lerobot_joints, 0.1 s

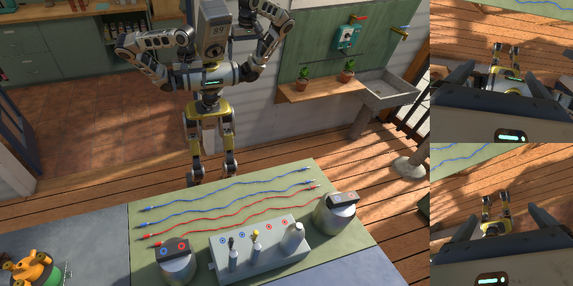R joints 158 31 -113 94 -33 104 -122, 313 -133 466, 0 0 -100, 0 -100 0, 110. L joints 167 24 -111 81 -23 115 -121, 255 112 550, 0 0 -100, 0 -100 0, 110. Torso joints 415. Base. Camera 1173 -199 1016, -68 13 -72, 20 98 -1
{"right_j1.pos": 157.9, "right_j2.pos": 31.0, "right_j3.pos": -113.2, "right_j4.pos": 93.8, "right_j5.pos": -33.4, "right_j6.pos": 103.6, "right_j7.pos": -122.4, "right_grip.pos": 100, "left_j1.pos": 166.9, "left_j2.pos": 24.1, "left_j3.pos": -110.9, "left_j4.pos": 81.0, "left_j5.pos": -23.1, "left_j6.pos": 115.0, "left_j7.pos": -120.5, "left_grip.pos": 100, "t1.pos": 414.8, "forward.pos": 0.0, "left.pos": 0.0, "turn_left.pos": 0.0}

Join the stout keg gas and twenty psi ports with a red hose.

{"right_j1.pos": 157.9, "right_j2.pos": 30.9, "right_j3.pos": -113.2, "right_j4.pos": 93.8, "right_j5.pos": -33.3, "right_j6.pos": 103.7, "right_j7.pos": -122.4, "right_grip.pos": 100, "left_j1.pos": 166.9, "left_j2.pos": 24.1, "left_j3.pos": -110.9, "left_j4.pos": 81.0, "left_j5.pos": -23.0, "left_j6.pos": 115.1, "left_j7.pos": -120.5, "left_grip.pos": 100, "t1.pos": 414.8, "forward.pos": 54.7, "left.pos": 0.7, "turn_left.pos": 1.7}
